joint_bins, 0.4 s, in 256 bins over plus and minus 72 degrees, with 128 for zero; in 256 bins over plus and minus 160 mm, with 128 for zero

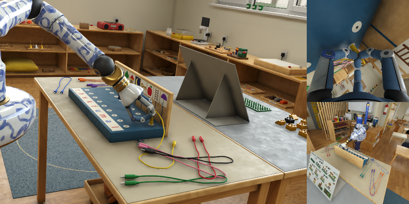R joints -45 75 -59 110 130 11 -59, 610 -148 809, 49 -57 -66, 52 -41 75, 5, tips 0 -10 130, 10 5 131, -9 4 131. Torso joints 525. Base. Camera -306 -918 1244, 73 61 -30, 67 -73 12

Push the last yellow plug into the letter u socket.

126 122 129 132 130 125 123 48 128 126 127 130 129 129 125 130 128 129 128 128 128
